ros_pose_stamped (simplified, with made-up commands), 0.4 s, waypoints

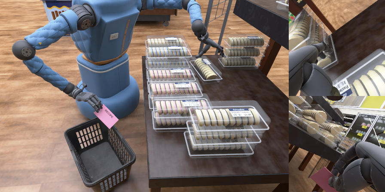R 429 -391 434, 68 15 -72, 73 1 68, 0, tips 19 39 123, 24 53 121, 6 51 120, -14 68 121. L 747 266 598, 0 0 -100, -65 -76 0, 96, tips 17 37 106, 32 -130 106, 6 -131 108, -21 -131 104. Camera 1122 -827 1144, -50 60 -62, 77 64 0
right_pose: {position: {x: 0.4288, y: -0.3910, z: 0.4344}, orientation: {x: 0.634, y: 0.678, z: 0.307, w: 0.211}}
right_gripper: {position: 0.0000}
right_thumb: {thumb_x: 0.0192, thumb_y: 0.0388, thumb_z: 0.1229}
right_index: {index_x: 0.0241, index_y: 0.0527, index_z: 0.1212}
right_middle: {middle_x: 0.0056, middle_y: 0.0507, middle_z: 0.1195}
right_ring: {ring_x: -0.0145, ring_y: 0.0683, ring_z: 0.1213}
left_pose: {position: {x: 0.7471, y: 0.2659, z: 0.5979}, orientation: {x: -0.939, y: 0.344, z: -0.002, w: 0.001}}
left_gripper: {position: 0.0960}
left_thumb: {thumb_x: 0.0170, thumb_y: 0.0367, thumb_z: 0.1065}
left_index: {index_x: 0.0318, index_y: -0.1296, index_z: 0.1062}
left_middle: {middle_x: 0.0056, middle_y: -0.1310, middle_z: 0.1076}
left_ring: {ring_x: -0.0205, ring_y: -0.1307, ring_z: 0.1039}

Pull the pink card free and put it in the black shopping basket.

right_pose: {position: {x: 0.4635, y: -0.4391, z: 0.3665}, orientation: {x: 0.711, y: 0.652, z: 0.186, w: 0.188}}
right_thumb: {thumb_x: 0.0206, thumb_y: 0.0497, thumb_z: 0.1191}
right_index: {index_x: 0.0233, index_y: 0.0456, index_z: 0.1173}
right_middle: {middle_x: 0.0056, middle_y: 0.0452, middle_z: 0.1164}
right_ring: {ring_x: -0.0141, ring_y: 0.0678, ring_z: 0.1213}
left_pose: {position: {x: 0.7471, y: 0.2653, z: 0.5979}, orientation: {x: -0.940, y: 0.341, z: -0.002, w: -0.002}}
left_thumb: {thumb_x: 0.0169, thumb_y: 0.0370, thumb_z: 0.1063}
left_index: {index_x: 0.0319, index_y: -0.1293, index_z: 0.1070}
left_middle: {middle_x: 0.0056, middle_y: -0.1310, middle_z: 0.1075}
left_ring: {ring_x: -0.0210, ring_y: -0.1312, ring_z: 0.1043}
